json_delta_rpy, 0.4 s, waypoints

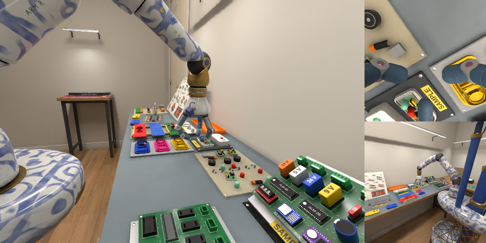R 557 171 57, 0 0 -100, -46 89 0, 42, tips 0 -30 133, 25 14 133, -25 14 133. Base. Camera 378 -347 265, 23 94 -26, 97 -24 2

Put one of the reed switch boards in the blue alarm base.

{"arm": {"position": {"x": 72.5, "y": -32.1, "z": -8.0}, "rotation": {"roll": -0.2, "pitch": -0.4, "yaw": 22.8}, "thumb": {"thumb_x": 0.0, "thumb_y": 0.1, "thumb_z": 0.7}, "index": {"index_x": 0.1, "index_y": 0.0, "index_z": -0.1}, "middle": {"middle_x": -0.1, "middle_y": 0.0, "middle_z": -0.1}}, "base": {"forward": 0.1, "left": -0.1, "turn_left": 0.0}}
